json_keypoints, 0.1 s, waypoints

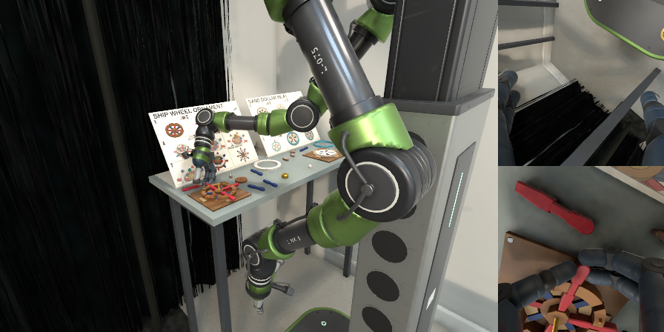R 529 106 811, -1 -1 -100, 47 -88 0, 5, tips 0 -13 129, 12 7 130, -12 12 131. L 177 138 618, 34 -60 -72, -17 71 -68, 126, tips 0 75 145, 12 -74 147, -12 -74 147. Base. Camera -269 586 1225, 71 -62 -35, -67 -74 -4
{"right": {"points": [530.1, 107.1, 931.4, 522.9, 116.7, 811.3, 534.7, 94.7, 811.4], "thumb": [0.0, -12.7, 128.9], "index": [11.5, 6.6, 129.8], "middle": [-11.5, 12.4, 131.2]}, "left": {"points": [136.2, 210.4, 704.5, 164.4, 190.1, 568.4, 189.9, 85.9, 667.6], "thumb": [0.0, 75.2, 145.4], "index": [11.5, -74.1, 146.5], "middle": [-11.5, -74.1, 146.5]}, "base": [0.0, 0.0, 0.000]}

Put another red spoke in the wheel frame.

{"right": {"points": [531.0, 108.3, 932.5, 523.2, 118.6, 812.4, 536.3, 94.0, 812.7], "thumb": [0.0, -14.7, 128.9], "index": [11.5, 8.6, 129.8], "middle": [-11.5, 14.4, 131.2]}, "left": {"points": [135.3, 210.6, 705.0, 164.1, 190.7, 569.0, 189.9, 86.5, 668.1]}, "base": [-0.3, -0.2, 0.000]}
